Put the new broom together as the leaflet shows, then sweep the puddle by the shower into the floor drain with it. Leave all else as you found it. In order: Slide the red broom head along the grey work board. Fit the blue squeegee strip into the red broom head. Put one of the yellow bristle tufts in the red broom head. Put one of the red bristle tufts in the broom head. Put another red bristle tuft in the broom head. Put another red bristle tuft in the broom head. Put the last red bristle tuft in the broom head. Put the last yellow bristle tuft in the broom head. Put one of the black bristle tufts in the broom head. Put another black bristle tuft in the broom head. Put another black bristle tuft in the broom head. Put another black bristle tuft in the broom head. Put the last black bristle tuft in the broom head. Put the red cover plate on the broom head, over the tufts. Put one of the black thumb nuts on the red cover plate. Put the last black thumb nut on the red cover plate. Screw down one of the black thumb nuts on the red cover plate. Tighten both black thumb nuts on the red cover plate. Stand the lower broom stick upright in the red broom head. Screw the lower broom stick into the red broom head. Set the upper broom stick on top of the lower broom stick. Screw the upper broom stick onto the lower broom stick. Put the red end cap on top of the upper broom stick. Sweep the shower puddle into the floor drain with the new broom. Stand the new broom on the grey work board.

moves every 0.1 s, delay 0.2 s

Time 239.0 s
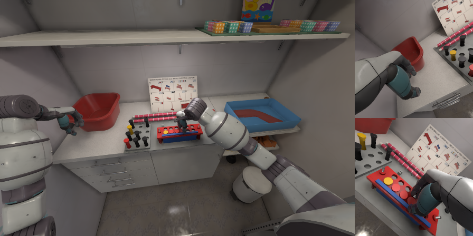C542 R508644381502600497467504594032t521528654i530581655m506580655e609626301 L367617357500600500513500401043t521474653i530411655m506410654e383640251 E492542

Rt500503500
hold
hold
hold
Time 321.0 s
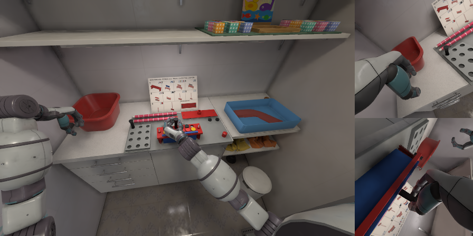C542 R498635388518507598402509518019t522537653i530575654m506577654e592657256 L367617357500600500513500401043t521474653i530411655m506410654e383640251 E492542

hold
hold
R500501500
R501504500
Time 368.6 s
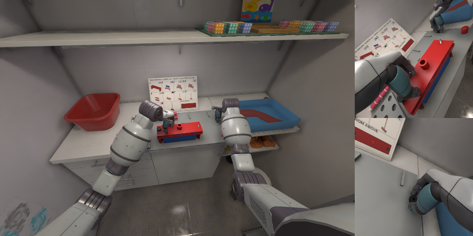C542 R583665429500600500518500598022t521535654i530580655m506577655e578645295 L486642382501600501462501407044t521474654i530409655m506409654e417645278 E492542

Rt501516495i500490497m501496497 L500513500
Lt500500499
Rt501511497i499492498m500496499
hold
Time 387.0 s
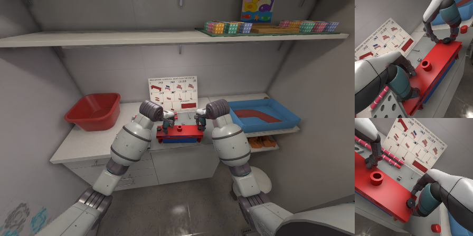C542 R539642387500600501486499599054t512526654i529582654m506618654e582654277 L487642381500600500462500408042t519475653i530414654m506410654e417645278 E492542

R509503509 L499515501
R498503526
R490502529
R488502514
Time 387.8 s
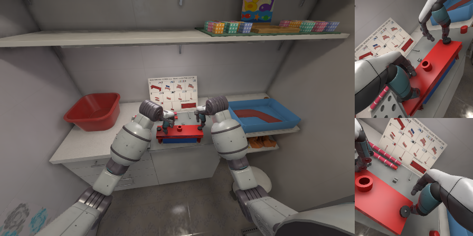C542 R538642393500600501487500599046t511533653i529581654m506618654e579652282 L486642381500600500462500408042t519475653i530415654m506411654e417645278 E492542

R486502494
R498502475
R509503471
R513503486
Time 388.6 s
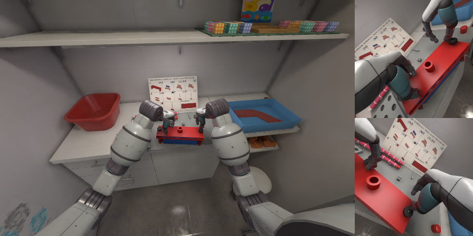C542 R538642387500600501487499599039t518540652i529581654m506618654e580654278 L487642381500600500462500408045t520477653i530413654m506411654e417645278 E492542

R511502507
R498502526
R489501530
R487502514
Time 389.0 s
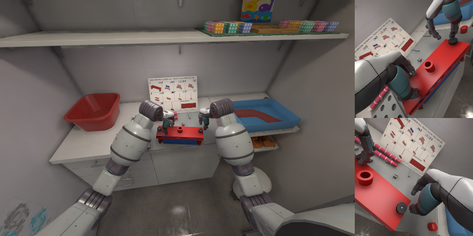C542 R543642391500600501487499599048t516532654i529581654m506618654e582652280 L486642381500600500462500407045t520477653i530413654m506410654e417645278 E492542

R488503497
R487502492
R485502497 L499515501
R484502503
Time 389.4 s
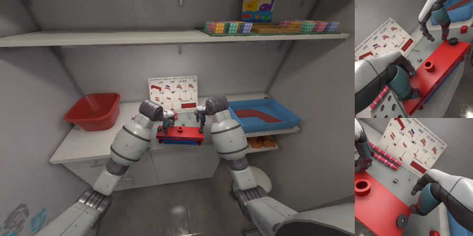C542 R538642393500600500487500599048t516532653i529581654m506618654e579652282 L486642381500600500462500408045t520477653i530413654m506410654e417645278 E492542

R493502502
R510502495
R518502492
R512502495
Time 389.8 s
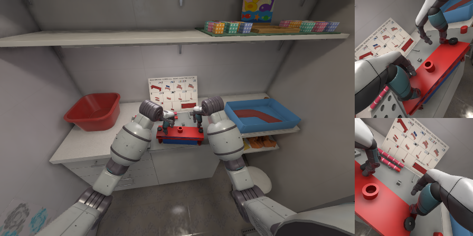C542 R536642392500600501487500599048t516532654i529581654m506618654e579653281 L487642381501600500462500408045t521477653i530413654m506410654e418645278 E492542

hold
hold
hold
hold
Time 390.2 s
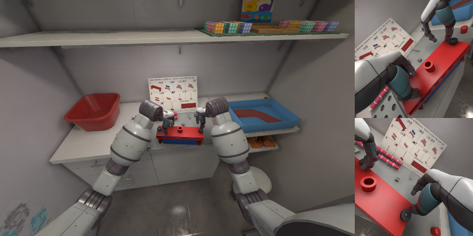C542 R538642390500600501487499599048t516532654i529581654m506618654e580653279 L486642381500600500462500408045t520477653i530413654m506410654e417645278 E492542

hold
R500494504t505498500i501506501m500496500
R500486504m500493500
R499483498m500490500
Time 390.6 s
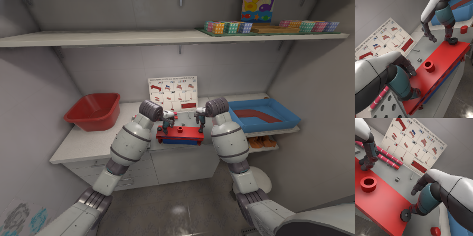C542 R538641390500600500487500599048t518531654i529582654m506617654e580653280 L486642381500600500462500408045t520477653i530413654m506410654e417645278 E492542

R499488488i500501500m500490500
R499494480499500500500m500489500
R500497477m500489500
R499500477m500489500
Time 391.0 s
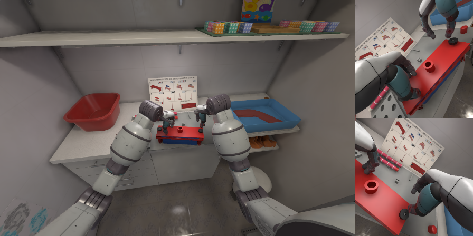C542 R538636387500600501487499599046t521530654i530587654m506606654e581652282 L487642381501600500462500408045t520477653i530413654m506411654e417645278 E492542

R499500481m500489500
R499502489m500490500
R500502497t500504499i500497500m500501500
Rt500499500i500501500m499500500
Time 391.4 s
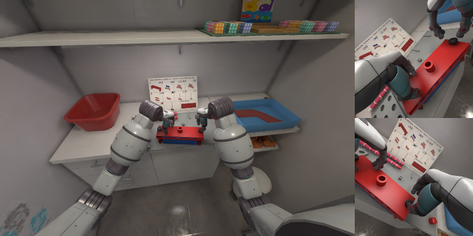C542 R538635377500600501487499599038t521530654i530587654m506590654e582654275 L486642381501600500462500408045t520477653i530413654m506410654e417645278 E492542

Rt500499500i500501500
Rm500495500
Rt500499500
R500503502
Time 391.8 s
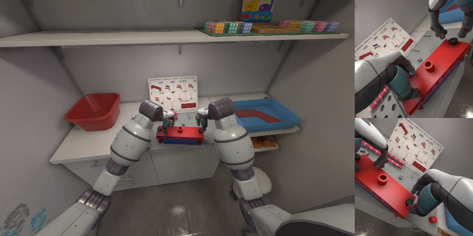C542 R538635377500600500487500599038t521530653i530587654m505590654e582654275 L486642381501600500462500408045t520477653i530413654m506411654e417645278 E492542

R500510502
R499518502
R499520502
R500517502
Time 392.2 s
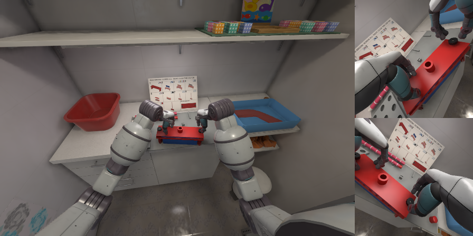C542 R538638377500600500487500599037t521529653i530587654m506587654e582655273 L486642381501600500462500408045t520477653i530413654m506410654e417645278 E492542

R500510502
hold
hold
hold
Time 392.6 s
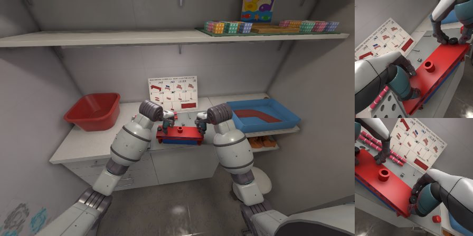C542 R538642377500600500487500599037t521529653i530587654m506587654e582656271 L486642381500600500462500408045t520477653i530413654m506411654e417645278 E492542

Rt500504500i500497500m500497500
Rt500505500i500496500m500495500
Rt500505500i500496500m500495500
Rt500505500i500495500m500495500
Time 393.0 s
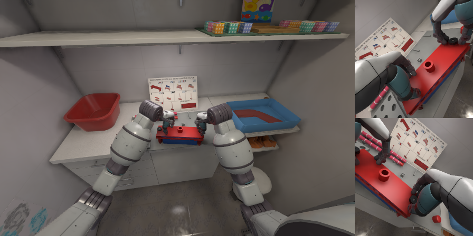C542 R538642377500600500487500599032t521532653i530584654m506584654e582656271 L486642381500600500462500408045t520477653i530413654m506411654e417645278 E492542

Rt500499500i500496500m500495500
Ri500495500m500495500
R500502503i500495500m500495500
Ri500495500m500495500
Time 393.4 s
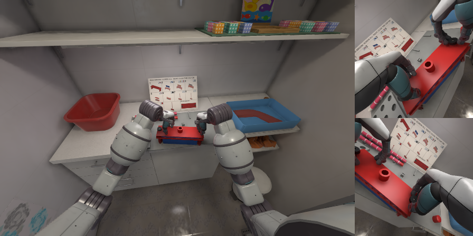C542 R538642377500600500487500599026t521532654i530579655m506578654e582656271 L486642381500600500462500408045t520477653i530413654m506410654e417645278 E492542

Ri500501500m500495500
Rt501508499i500497499m500499499
Rt502519495i500490496m500496497
Rt502527492i499483494m500493496
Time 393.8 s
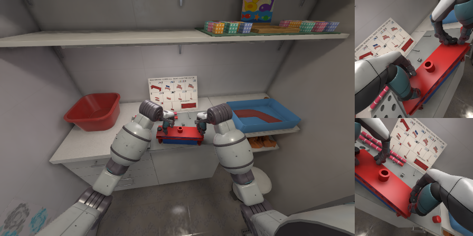C542 R538642377500600500487500599024t521532654i530577655m506574655e582656271 L487642381501600500462500408045t520477653i530413654m506411654e417645278 E492542

Rt502521494i499487496m500494497
hold
R500501506m501494497
R501501512t501521494i500486496
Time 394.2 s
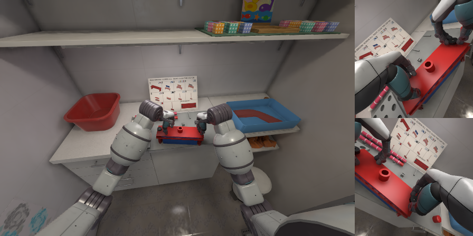C542 R538642377500600500487500599020t522535653i530576654m505574654e582656271 L487642381501600500462500408045t521477653i530413654m506410654e417645278 E492542

R501501518t502523493i500486495m501493498
R500501521t502527491i500485494m501493497
R499501521t503530490i499484494m500492497
R499501520
